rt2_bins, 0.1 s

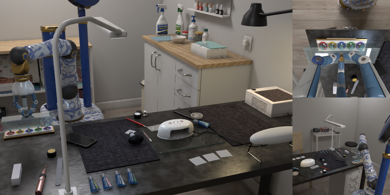R 454 -292 853, 1 0 -100, 64 77 0, 11, tips 0 -12 146, 12 7 146, -13 7 146. Base. Camera 1844 -475 1418, -82 45 -35, 48 88 0

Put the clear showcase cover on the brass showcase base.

0 127 128 125 128 127 128 255 128 128 128 128 128 128 128 128 128 128 128 128
